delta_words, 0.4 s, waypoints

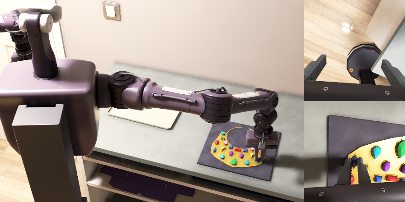R 369 1291 1239, 0 100 0, -99 0 14, 11. L -543 1120 1566, 0 100 0, 100 0 0, 110. Base. Camera 1320, -2 63 78, 100 3 0

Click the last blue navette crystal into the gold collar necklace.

R left 1 down 2 tipaway 0 open 15 L right 0 tipaway 0 B500500500
